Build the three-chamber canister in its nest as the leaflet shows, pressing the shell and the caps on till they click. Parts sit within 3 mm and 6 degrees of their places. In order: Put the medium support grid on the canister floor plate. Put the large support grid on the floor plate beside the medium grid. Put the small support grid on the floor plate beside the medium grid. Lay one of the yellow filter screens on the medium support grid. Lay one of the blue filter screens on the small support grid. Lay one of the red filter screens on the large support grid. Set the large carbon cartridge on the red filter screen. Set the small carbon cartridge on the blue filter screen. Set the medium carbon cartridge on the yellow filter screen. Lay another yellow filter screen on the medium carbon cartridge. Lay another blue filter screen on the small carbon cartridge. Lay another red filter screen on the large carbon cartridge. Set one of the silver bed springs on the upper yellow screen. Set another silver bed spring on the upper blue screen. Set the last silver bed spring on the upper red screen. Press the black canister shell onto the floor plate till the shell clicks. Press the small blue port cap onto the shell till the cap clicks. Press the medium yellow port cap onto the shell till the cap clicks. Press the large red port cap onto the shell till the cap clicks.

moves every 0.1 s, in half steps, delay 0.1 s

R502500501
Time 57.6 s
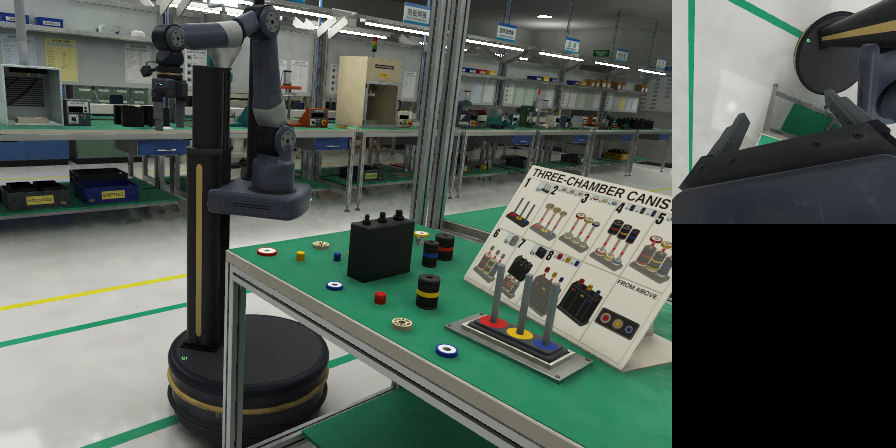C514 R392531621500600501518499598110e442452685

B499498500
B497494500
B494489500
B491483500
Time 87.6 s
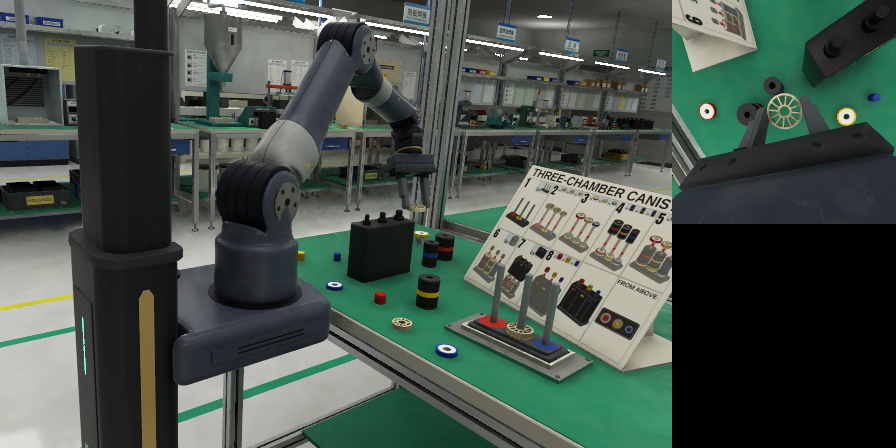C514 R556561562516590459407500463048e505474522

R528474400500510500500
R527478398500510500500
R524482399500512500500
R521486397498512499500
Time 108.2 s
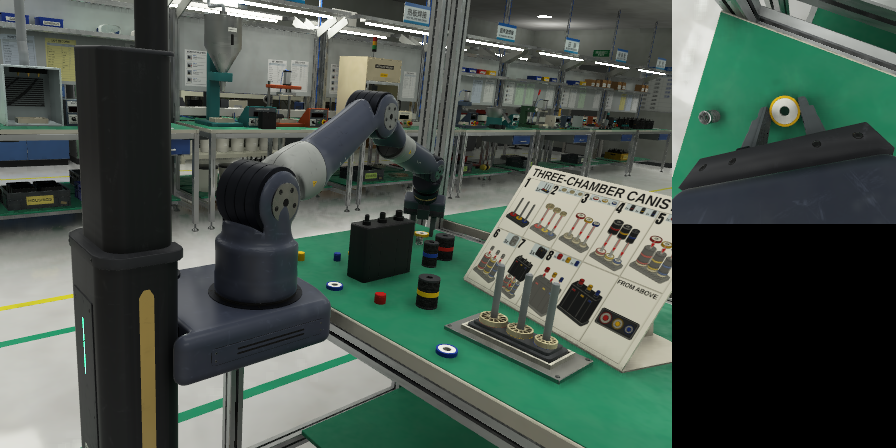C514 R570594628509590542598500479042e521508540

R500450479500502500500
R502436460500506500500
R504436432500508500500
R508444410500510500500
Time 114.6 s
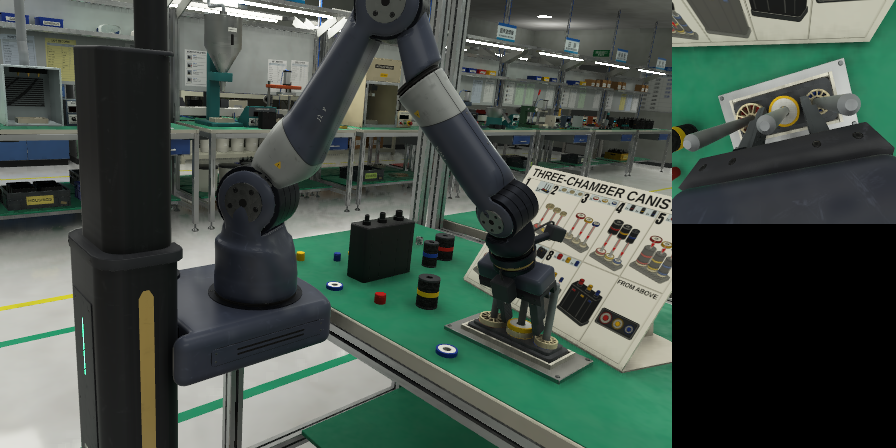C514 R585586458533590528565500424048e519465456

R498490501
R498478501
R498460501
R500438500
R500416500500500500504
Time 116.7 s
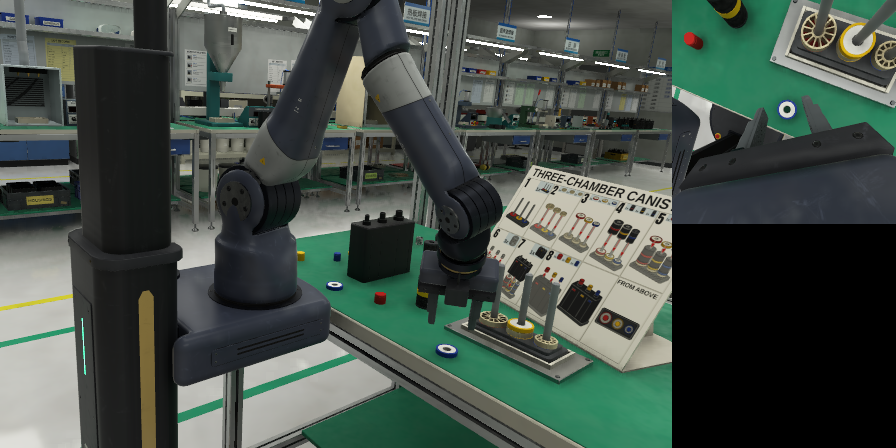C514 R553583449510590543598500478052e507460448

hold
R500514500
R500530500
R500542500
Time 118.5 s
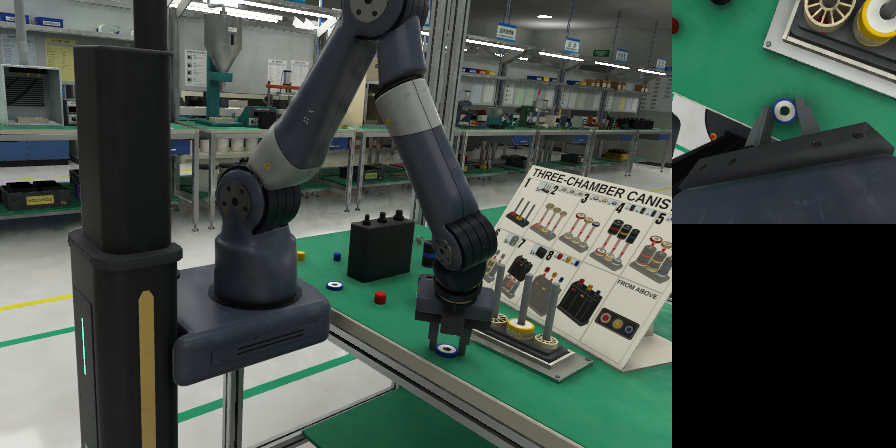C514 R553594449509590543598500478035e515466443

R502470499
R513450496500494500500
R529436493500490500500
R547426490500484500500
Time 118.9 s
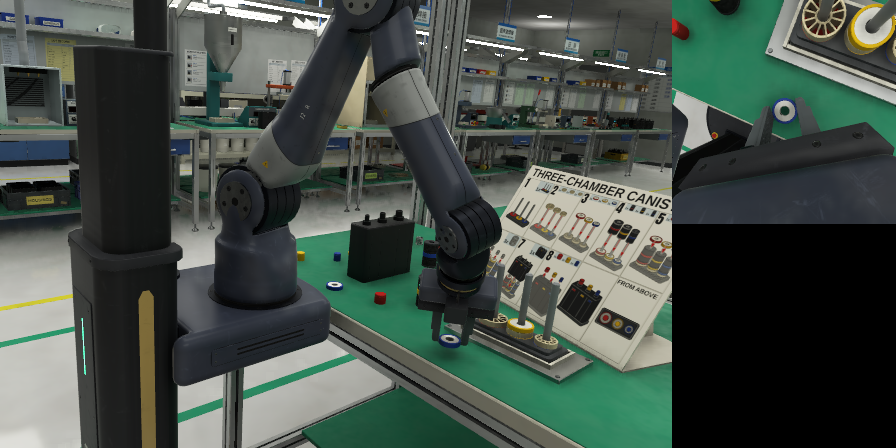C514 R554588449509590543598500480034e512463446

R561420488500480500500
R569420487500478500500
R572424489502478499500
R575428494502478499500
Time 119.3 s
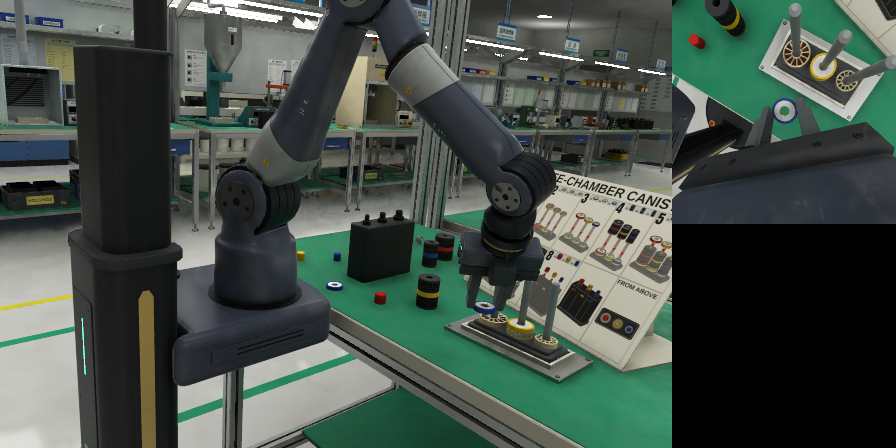C514 R566571446502590543600501494034e510461450

R580434501500478500500
R579456512500478500500
R573480520500482500500
R558494518502486499500
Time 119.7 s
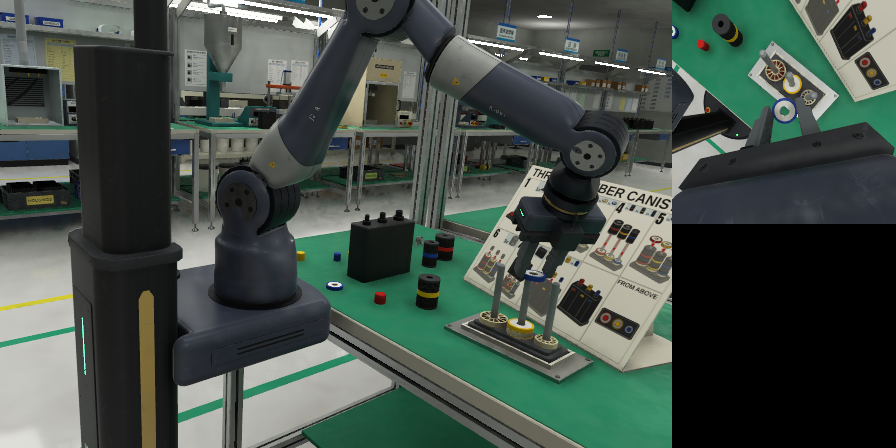C514 R583558446495590543599501510034e518465450

R538500514501492498500
R517502507499496498500
hold
R498500501500500500500
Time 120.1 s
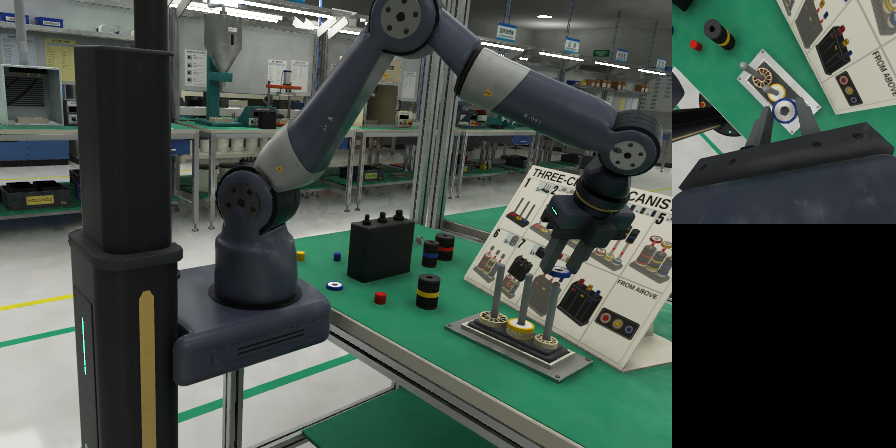C514 R592557449492590543598501517034e525470451

hold
hold
hold
R498504501
R498512501
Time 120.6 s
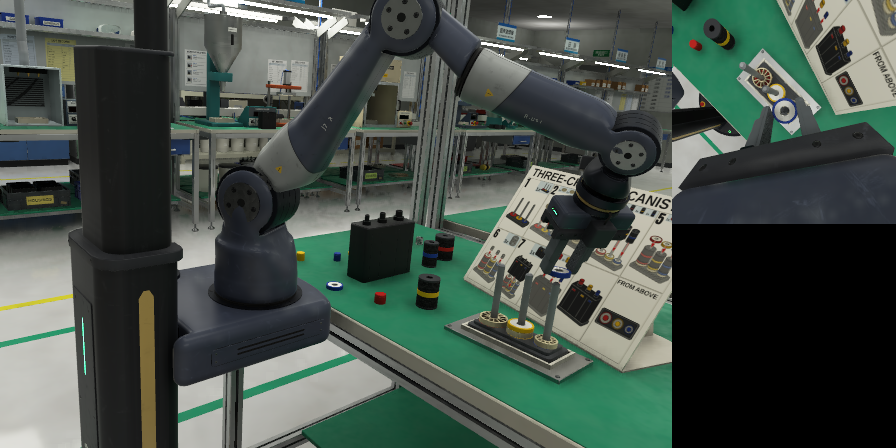C514 R592557449492590543598501517034e525470451

R498518501
R498520501
R500524500
R500530500
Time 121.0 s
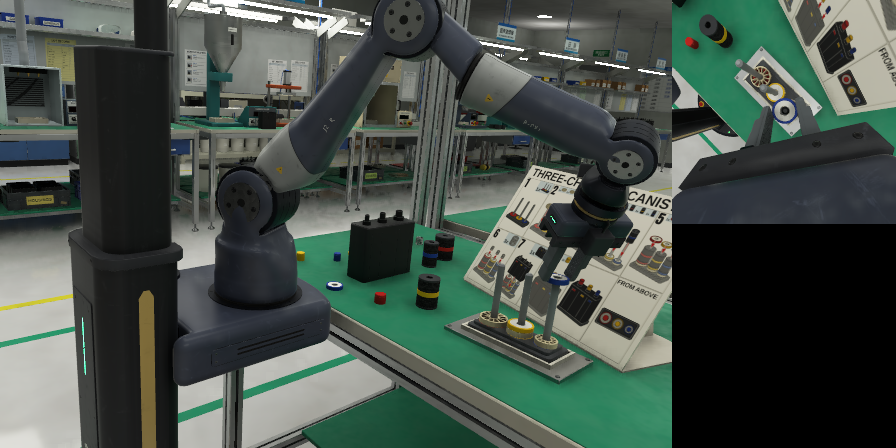C514 R592562449492590543598501518034e526472450

R498542501
R498556501
R498568501
R498568501
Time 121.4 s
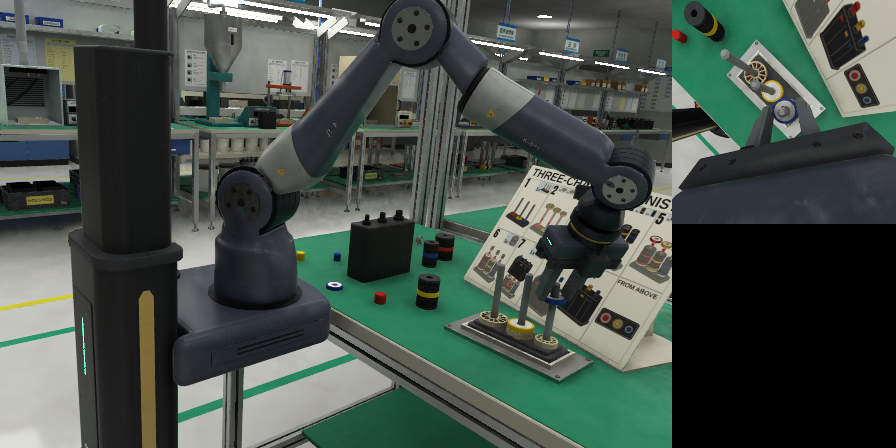C514 R592570449492590543598501518034e529474449

R498558501
R500542500
R500524500
R498514501
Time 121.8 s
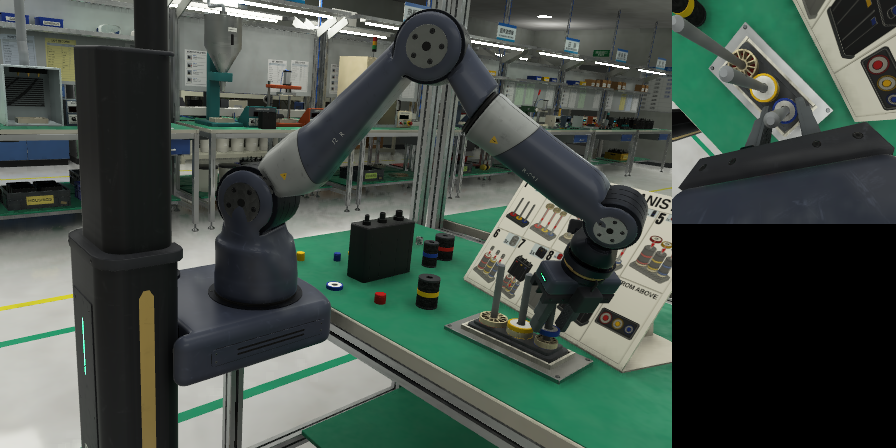C514 R592583449492590543598501518034e534479447

hold
hold
hold
hold
R498498501500500500513
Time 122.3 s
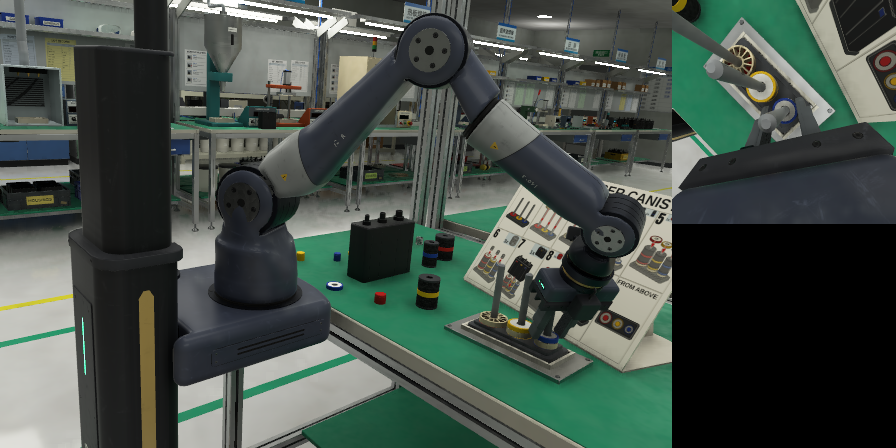C514 R592585449492590543598501517034e535480447

hold
hold
hold
hold
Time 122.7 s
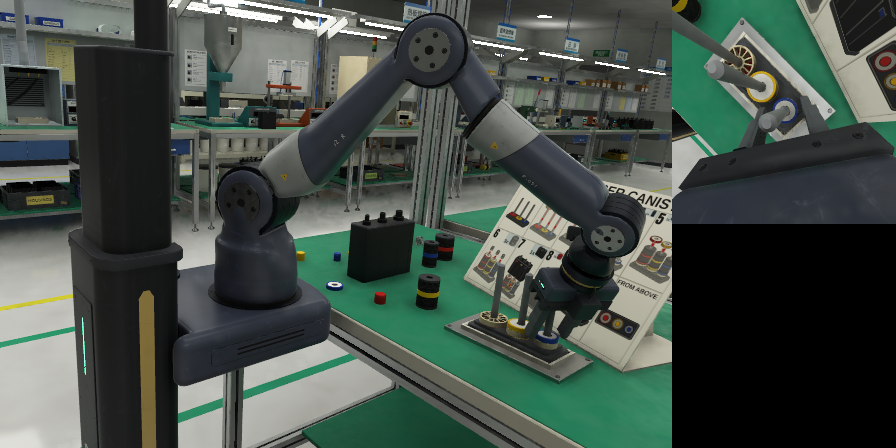C514 R592585449492590543598501517047e535480447

R500486500
R500468500
R498444501
R498424501
R498406501
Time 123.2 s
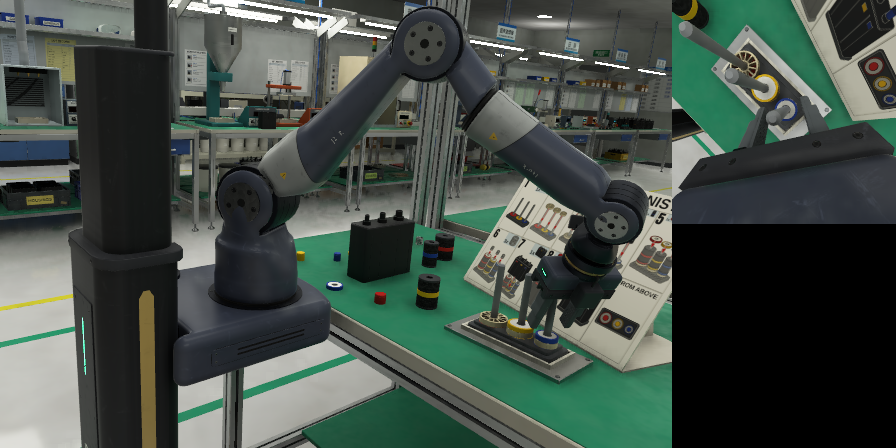C514 R592578449492590543598501517047e532477448

R497396503500498500500
R480400517500492500500
R461416531500482500500
R443450547500472500500
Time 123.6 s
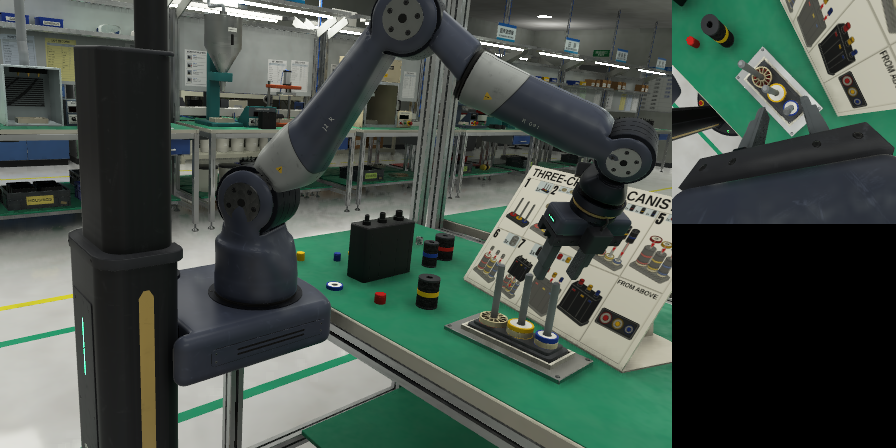C514 R590558451491590543598500520047e524469451

R430480559500466500517
R423500563501462502500
R423508563501462502500
R423512563500462500500
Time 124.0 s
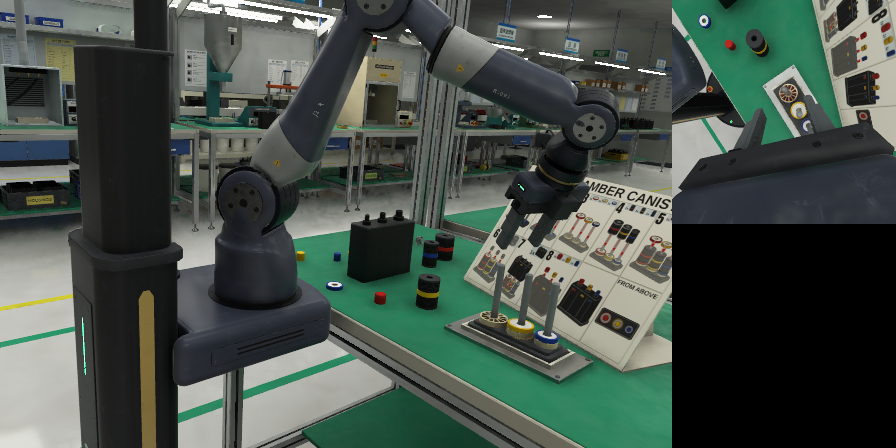C514 R576551462481590539591500542061e514462459

R422512561500462500500
R422512561501462502500
R422512561501462502500
R424512561500462500500
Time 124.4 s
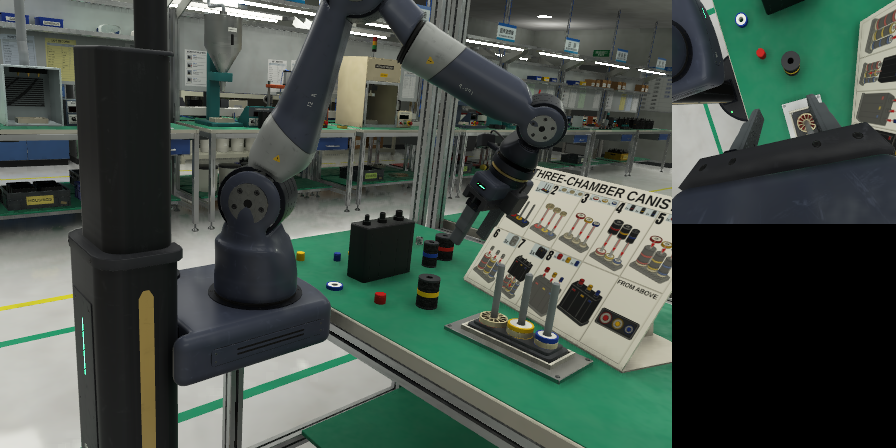C514 R559554475471590532575501566064e506457466

R426510560500462500500
R424512561500462500500
R426512558502464499500
R424514559502464501500
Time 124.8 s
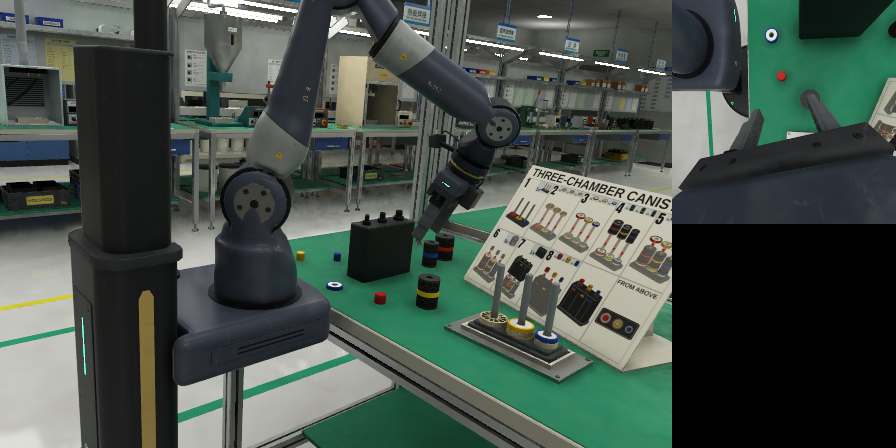C514 R543557488463590522553501585064e498454472

R426514560501464502500
R428514559500462500500
R428516559500462500500
R428518559500462500500
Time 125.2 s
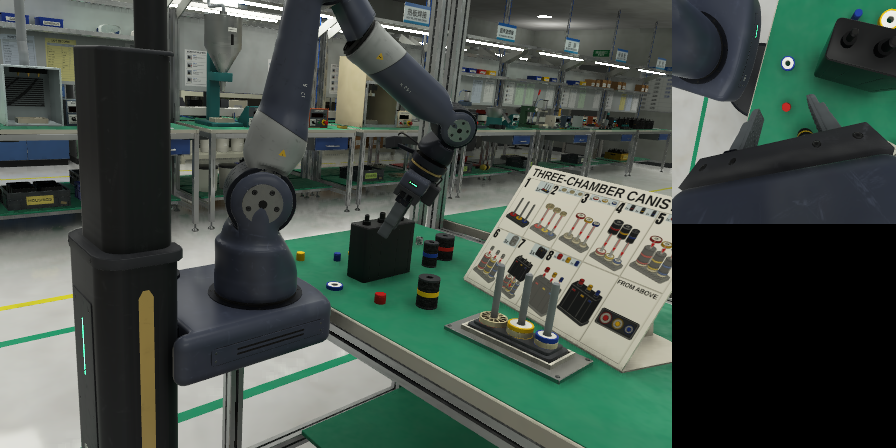C514 R527560501458590511527501596064e491452476

R429518561502462499500
R429518561502464501500
R429518563501464502500
R432520565500464500500
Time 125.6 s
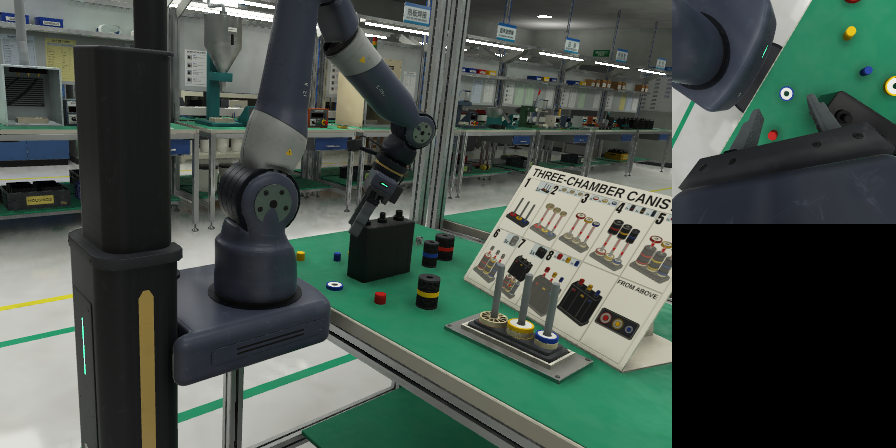C514 R509565515457590497496501600064e487452483

R432522565500464500500
R434522564502462501500
R434522566502462501500
R437524567502464501500
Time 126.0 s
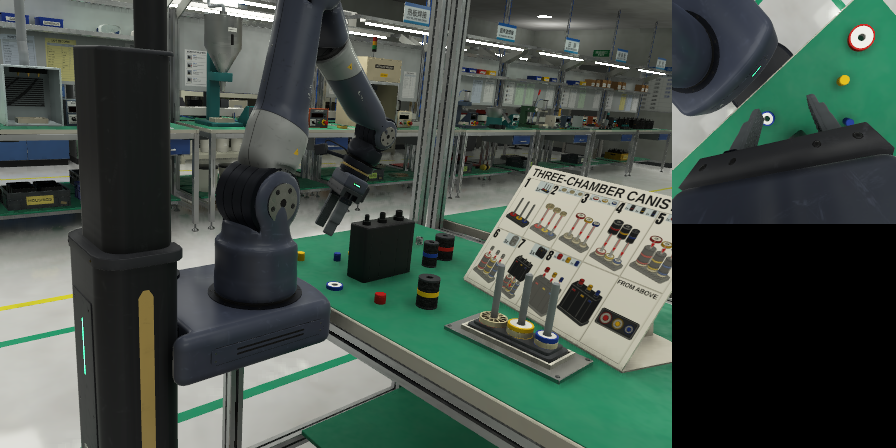C514 R497569527459590486471501596064e487453490

R437526567501464502500
R439526567501464502500
R437526567501462502500
R439528567501464502500
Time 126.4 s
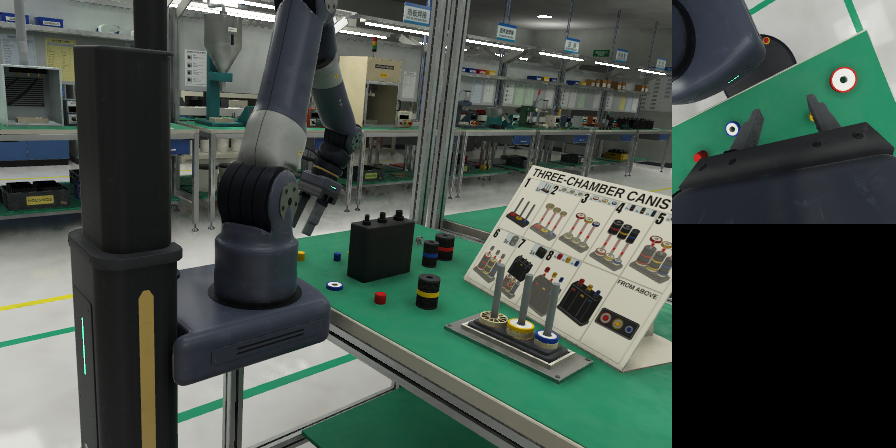C514 R483575541464590475446501584064e485457505

R443528566501464502500
R447524560502468499500
R455520551502472499500
R467516537501480502500
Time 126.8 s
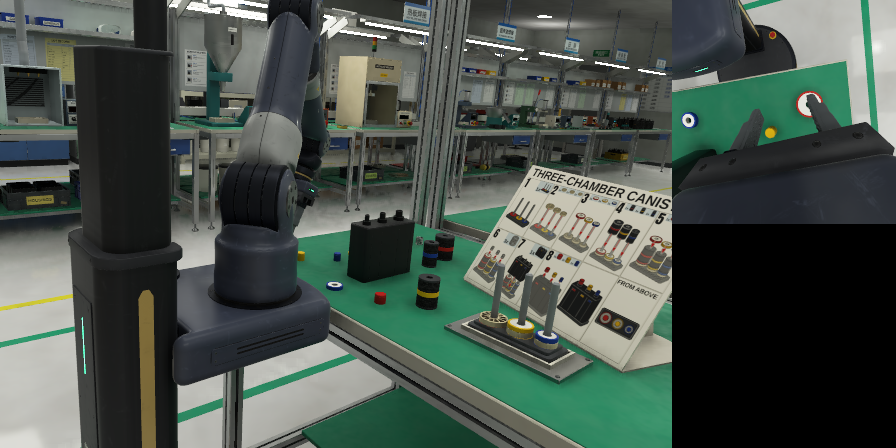C514 R470580555472590466425501566064e479464519

R480510523501486502500
R491504511
hold
hold
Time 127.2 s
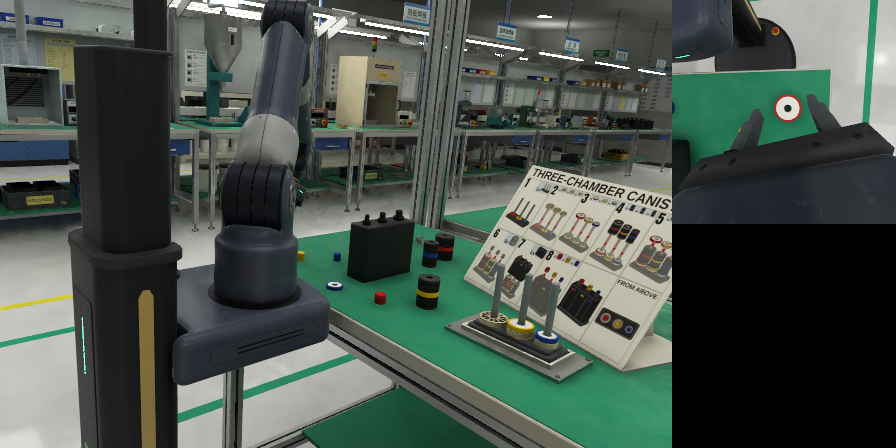C514 R465583560475590463418501557064e476468525

hold
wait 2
R503498495
hold
hold
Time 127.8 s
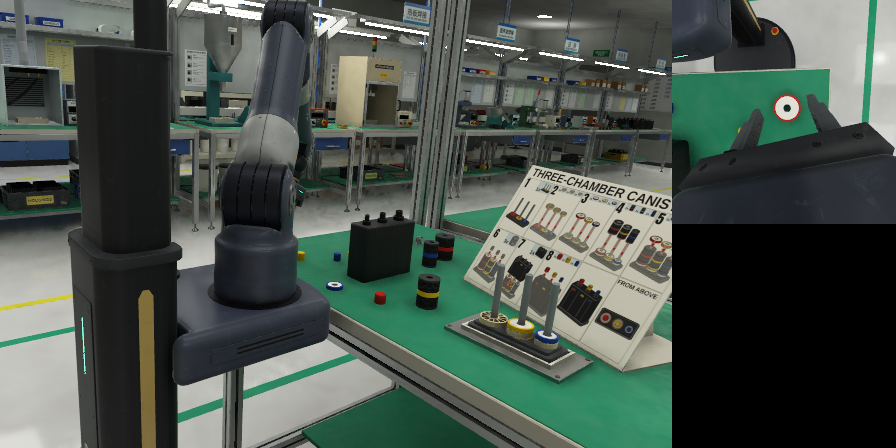C514 R465583560475590464418501558064e476468525

hold
R499514498
R499530498
R501540498
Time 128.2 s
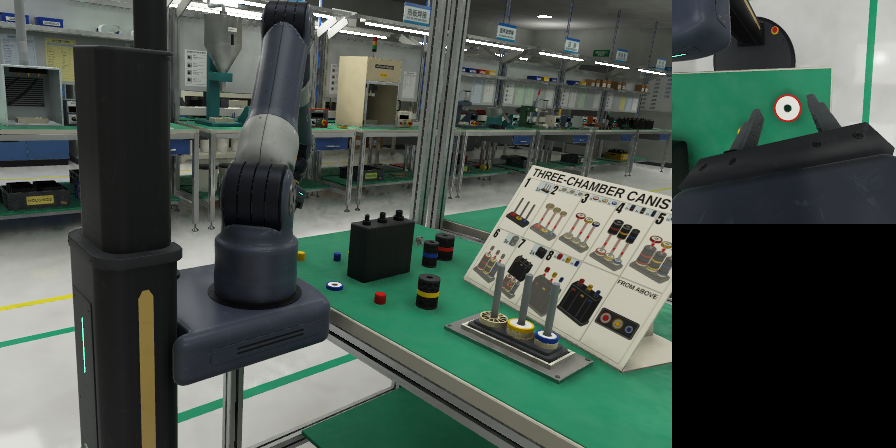C514 R465586560475590464418501557064e476469527

R501544498
R501536498
R499522498
R499510498
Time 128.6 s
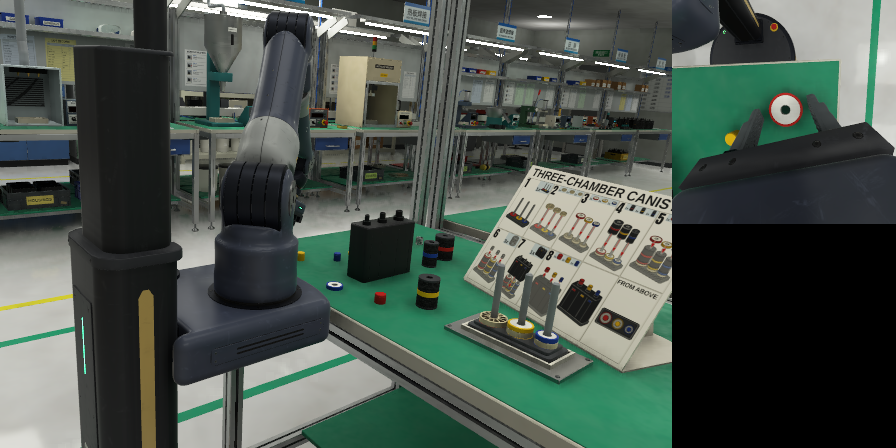C514 R465593560475590463418501557064e477473531

hold
hold
R501498498500500500479
hold
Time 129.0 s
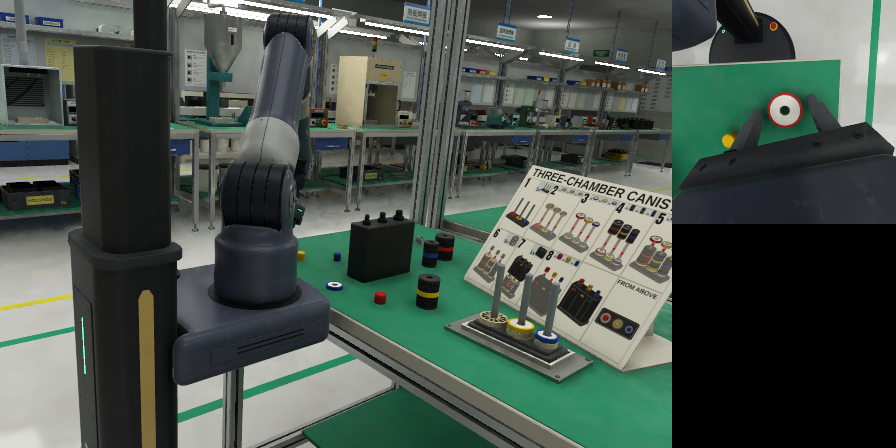C514 R465594560475590464418500558064e477474532

hold
hold
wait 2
R499496498500500500495
R499484498
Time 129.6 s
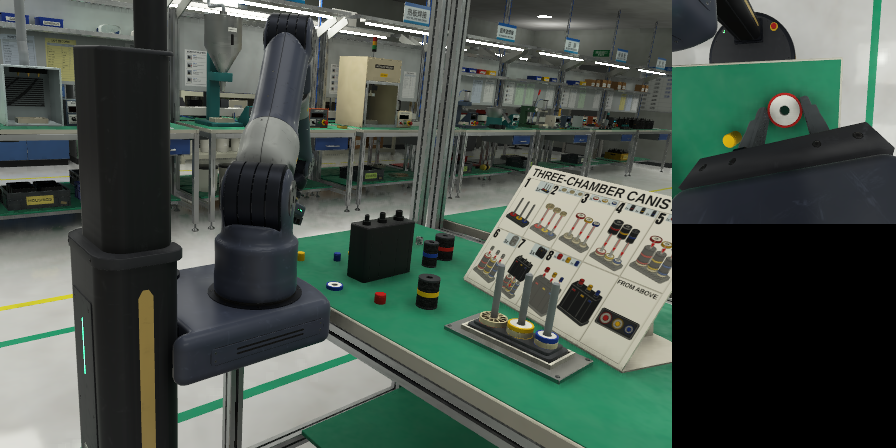C514 R465594560475590463418501558048e477474532

R503470497
R515452487500498500500
R529440472500494500500
R549438454500490500500
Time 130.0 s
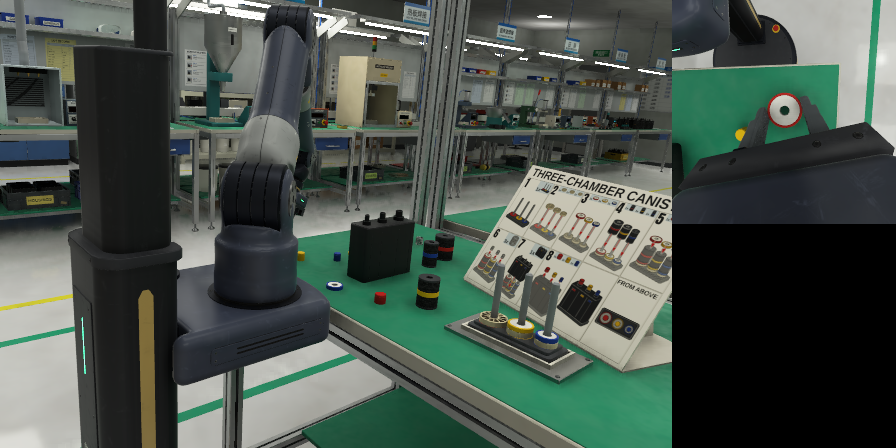C514 R467586559475590463418501557047e477470528

R565444438500488500500
R575452429500486500500
R579458428500486500500
R580464428498486499500
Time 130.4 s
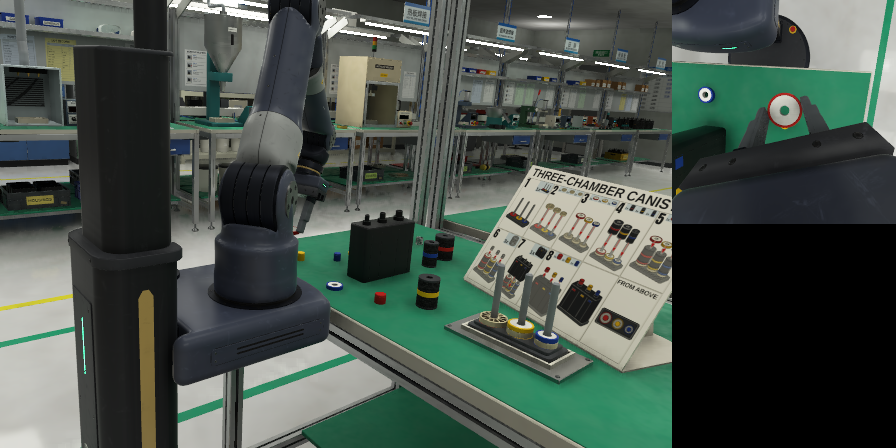C514 R481575546478590462413500549047e481461514

R580466426498484499500
R582468425499484498500
R582470427500484500500
R582474427498484501500
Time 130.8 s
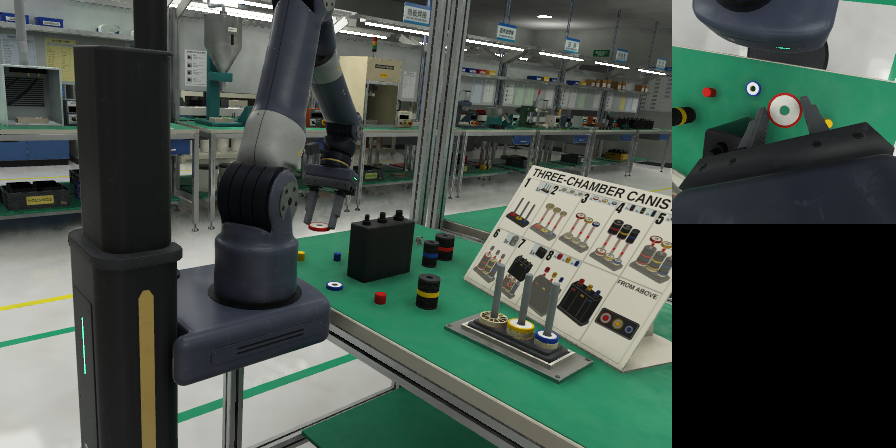C514 R498568530483590460408500539047e484456501

R584478426498484499500
R586480426499484498500
R586482426499484498500
R587482428499484498500
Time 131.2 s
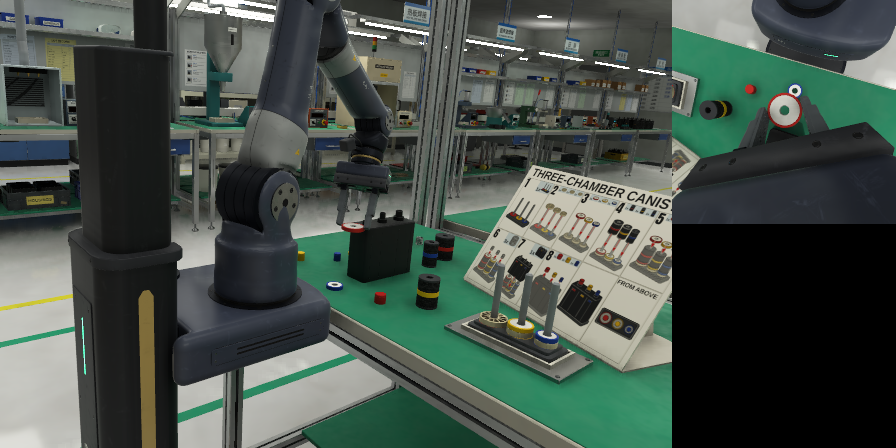C514 R518563513487590458404499527047e487453490

R587484428499484498500
R587486428499484498500
R587488430498486499500
R589490429498486499500
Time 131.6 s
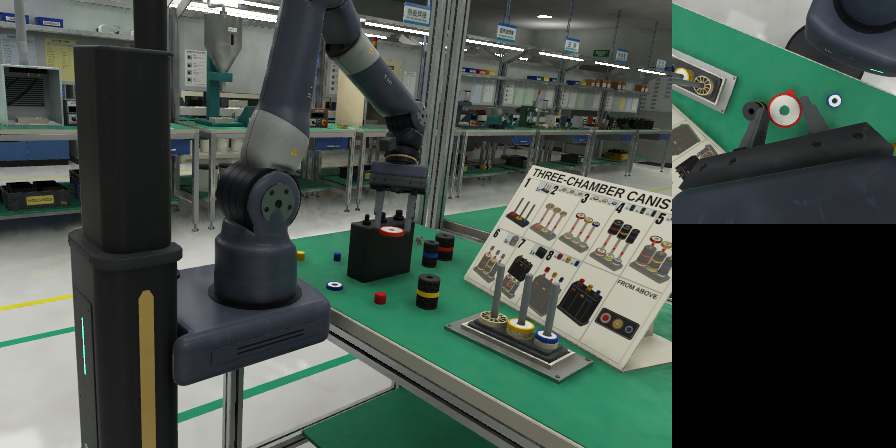C514 R534560500492590457402500518047e489453486

R589492429500484500500
R589492427500484500500
R589492427499486498500
R589494427499486498500
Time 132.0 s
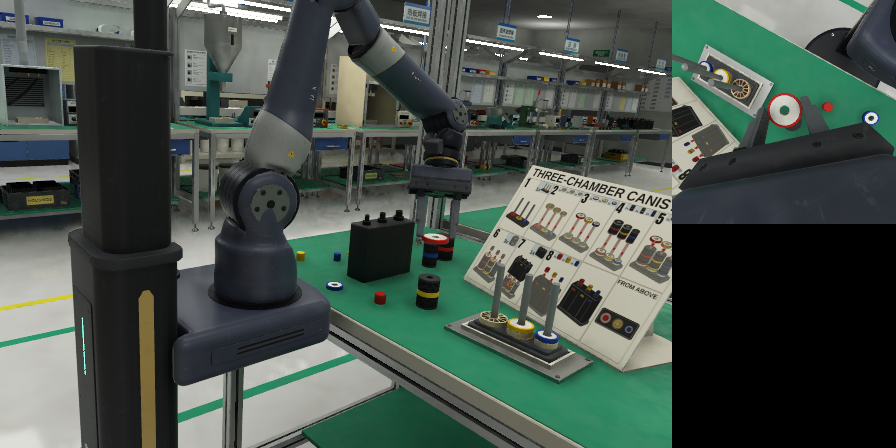C514 R553558485496590456400499508047e495454483

R585496430499486498500
R578498434499488498500
R569498444499490498500
R552498459
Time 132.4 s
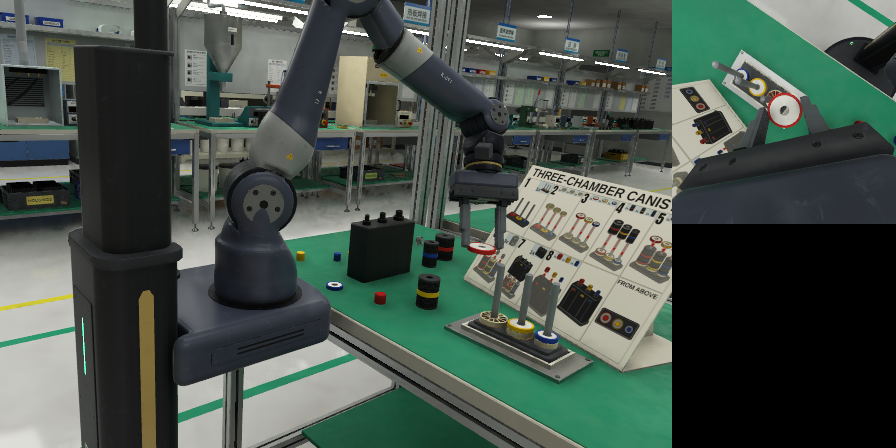C514 R570557471500590456400499499047e503456479

R534500473499496498500
R517500487
R505500496500498500500
R500500500
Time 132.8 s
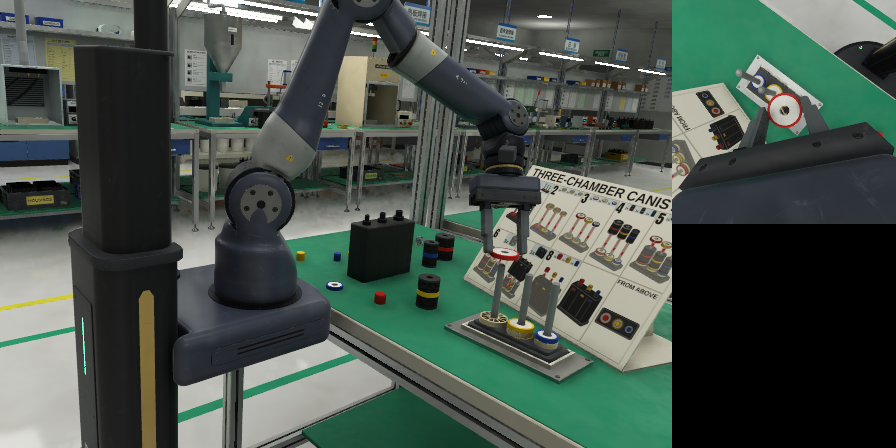C514 R576557466501590456400500496047e507458478

hold
hold
hold
R498500501
hold
R498500501
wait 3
R498506501
R498512501
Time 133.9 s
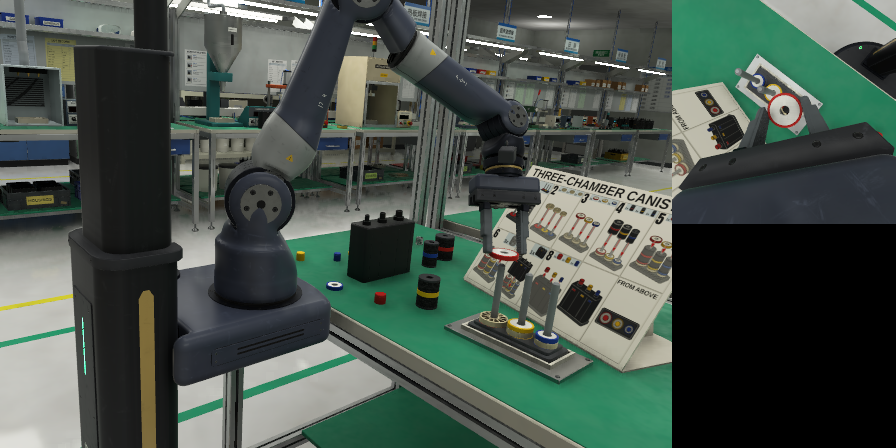C514 R576557466501590456400500496047e507458478

R500518500
R500520500
R499526498
R499532498
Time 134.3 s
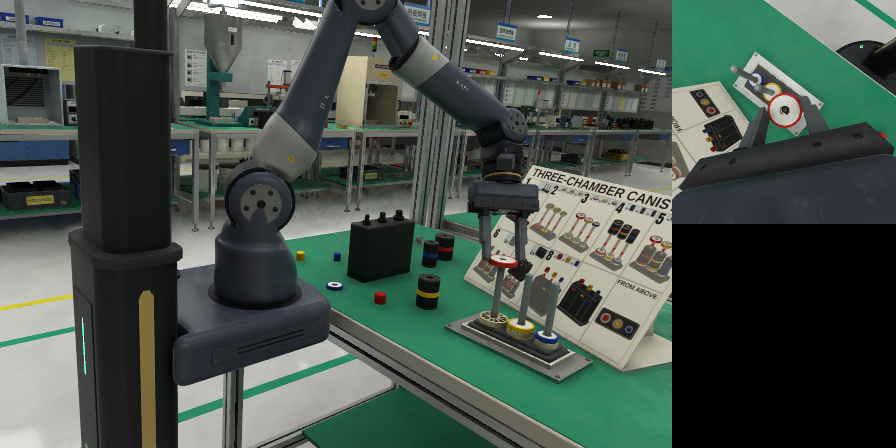C514 R576561466501590456400500496047e509458478

R500544500
R498554501
R498566501
R500570500
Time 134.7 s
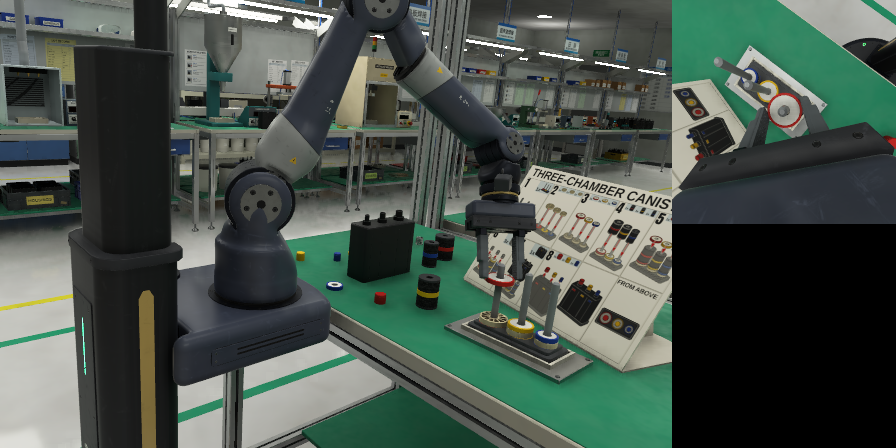C514 R576570466501590456400500496047e514461479

R500558500
R498542499
R498524499
R500514500
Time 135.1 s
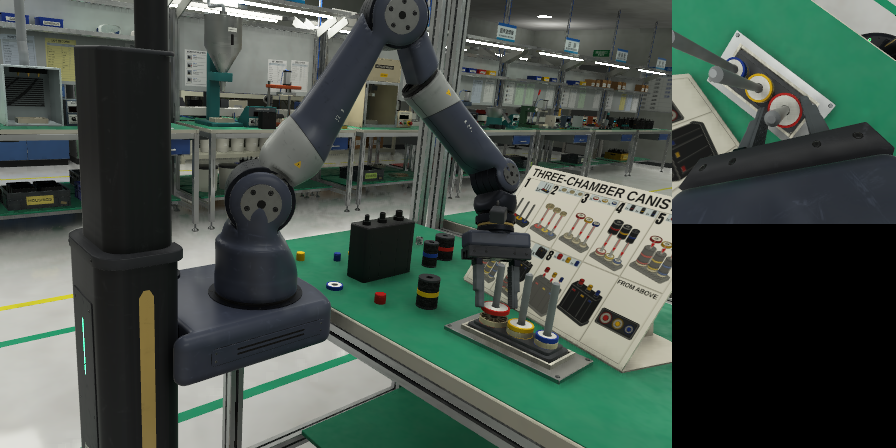C514 R576583466501590456400500496047e522466481

hold
hold
hold
R498500499500500500513
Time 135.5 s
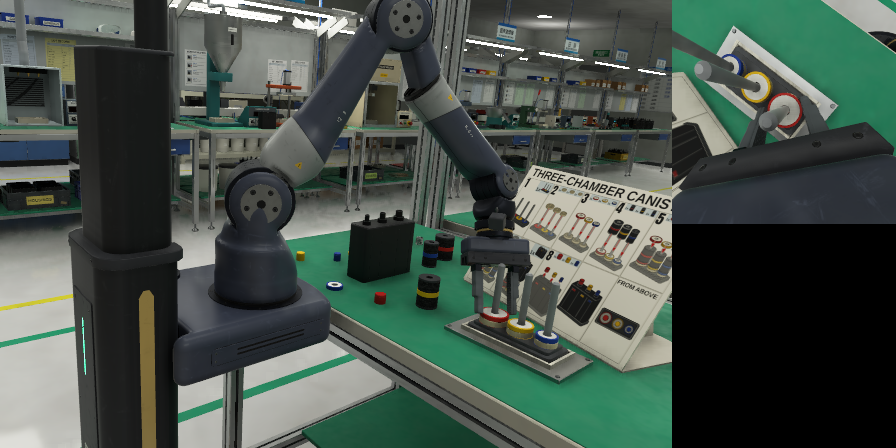C514 R576585466502590456400500496047e524467481

hold
hold
hold
R500490500
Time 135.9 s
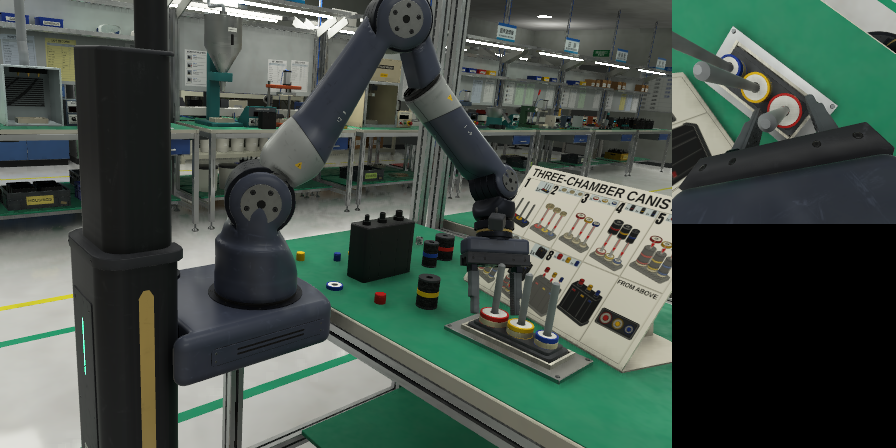C514 R576585466501590456400500496060e524467481

R500478500
R498458501
R498436501
R499416498
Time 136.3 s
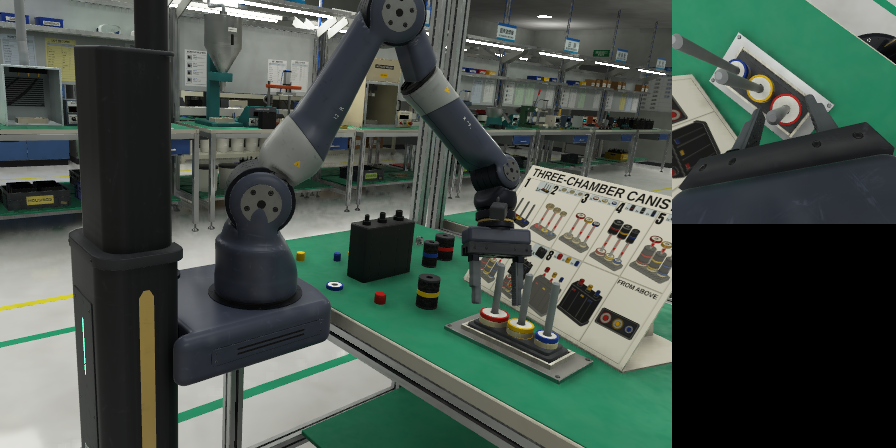C514 R576579466501590456400500496060e521465481

R499402498
R497400511500506500500
R496414537504514501500
R497448559506524500500
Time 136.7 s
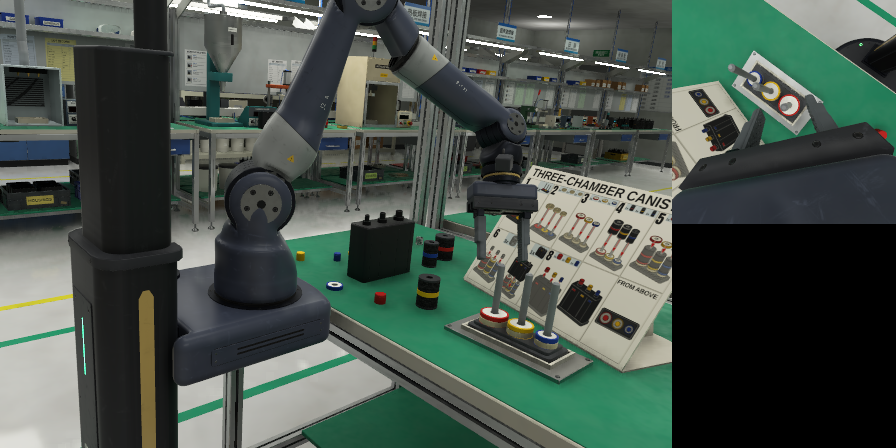C514 R576557470500590457400500501060e507458479

R496482576508532500500
R495506587510534499504
R494512592510536499500
R494512590510536497500
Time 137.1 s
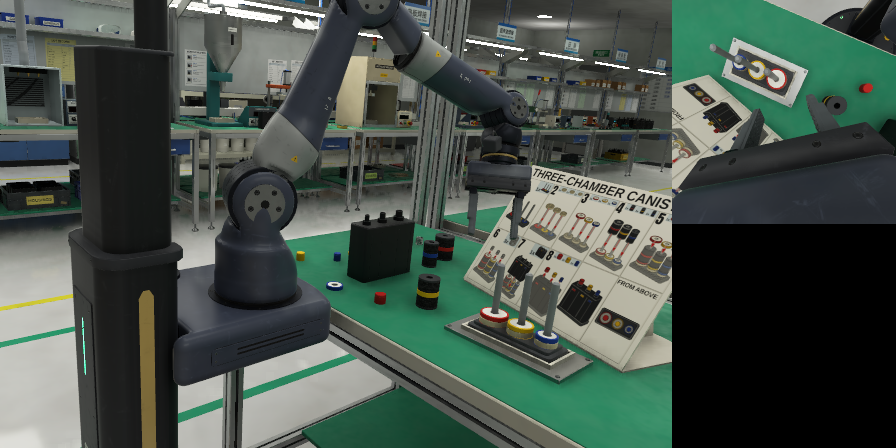C514 R575555485492593463402500522064e509459483

R494512592511536497500
R494512592511536497500
R496512589509536495500
R496512589509536495500
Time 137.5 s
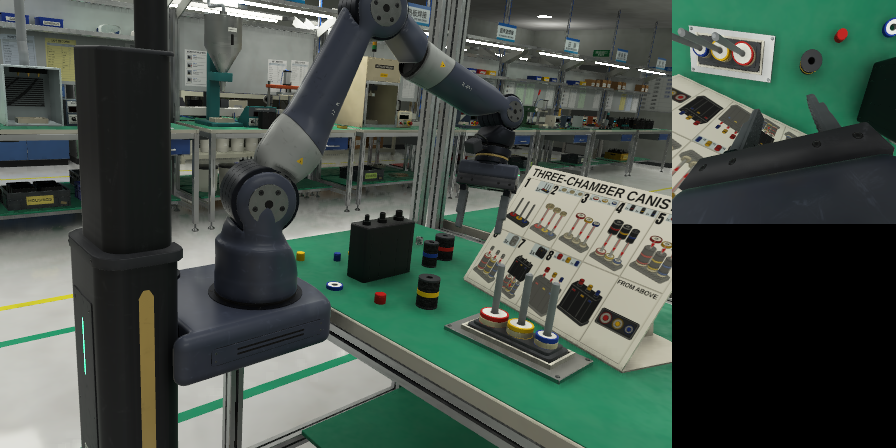C514 R574558505486595473412500547064e514462489

R496514589510534493500
R496516591510534493500
R498514590508536493500
R500514588508536493500
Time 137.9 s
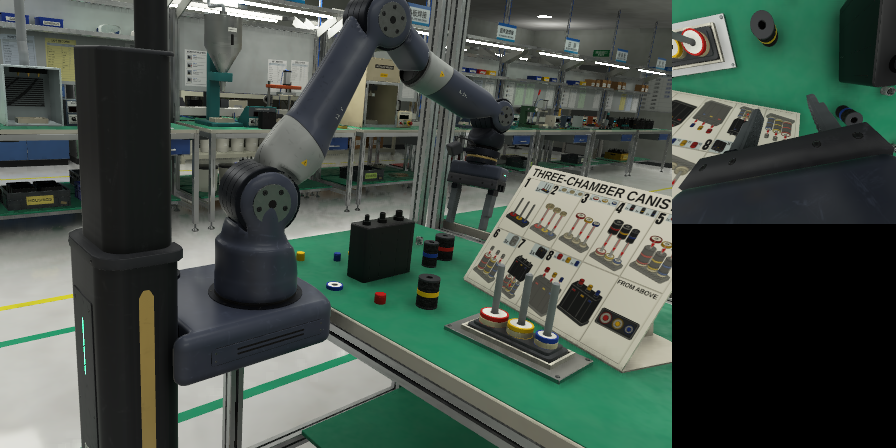C514 R573561525485597483427501568064e516466496

R500516590508536491500
R502518589508536491500
R503518593507536489500
R505518593505536490500
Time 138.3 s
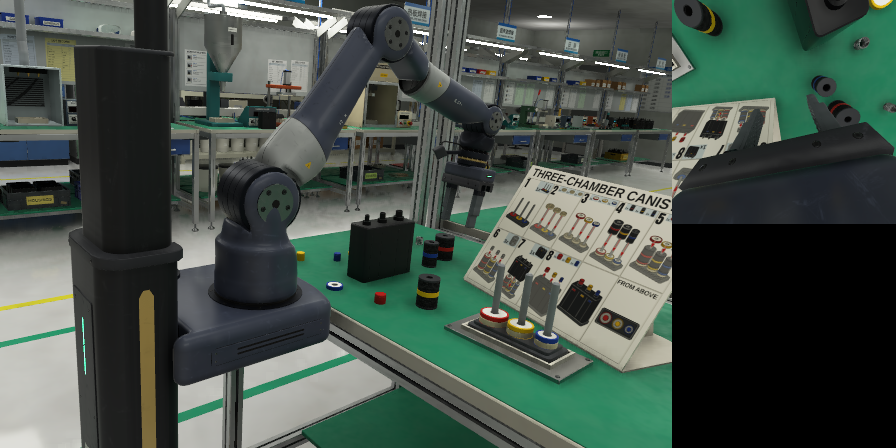C514 R573565544487599492449501586064e519470503

R507520592505534490500
R511522591505534490500
R511522591503536491500
R512522586503534491500
